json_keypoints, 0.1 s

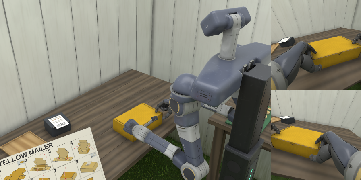R 431 -113 884, 33 51 -80, 94 -10 32, 31, tips 15 14 124, 15 78 126, 6 44 74, -10 40 66, -22 39 59. L 444 94 883, 27 -54 -80, -95 1 -32, 31, tips 14 -15 125, 15 -78 125, 6 -44 75, -10 -40 66, -21 -39 59. Base. Camera -444 1101 1904, 57 -65 -50, -75 -66 0
{"right": {"points": [391.4, -174.4, 979.2, 406.9, -110.7, 875.5, 455.0, -116.1, 892.0], "thumb": [15.5, 14.4, 124.1], "index": [15.3, 77.6, 125.8], "middle": [6.3, 43.6, 74.0], "ring": [-9.9, 40.1, 66.0], "little": [-21.7, 39.4, 59.1]}, "left": {"points": [411.3, 158.8, 978.7, 419.2, 93.8, 874.8, 467.9, 93.5, 891.5], "thumb": [14.4, -14.7, 124.9], "index": [15.2, -78.5, 125.0], "middle": [6.2, -43.8, 74.7], "ring": [-9.9, -39.9, 66.4], "little": [-21.3, -38.6, 59.4]}, "base": [0.0, 0.0, 0.000]}

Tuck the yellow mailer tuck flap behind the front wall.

{"right": {"points": [391.5, -174.9, 981.9, 406.9, -111.7, 877.8, 455.2, -116.5, 894.7], "thumb": [15.3, 14.3, 124.0], "index": [15.1, 77.8, 125.9], "middle": [6.3, 43.6, 74.1], "ring": [-9.9, 39.7, 65.8], "little": [-21.5, 39.3, 58.7]}, "left": {"points": [411.5, 159.2, 981.4, 419.2, 94.9, 877.1, 468.0, 94.0, 894.1], "thumb": [14.4, -15.0, 124.4], "index": [15.1, -78.0, 124.8], "middle": [6.1, -43.8, 74.8], "ring": [-10.7, -40.0, 65.9], "little": [-20.9, -39.1, 59.2]}, "base": [-0.1, 0.0, 0.000]}
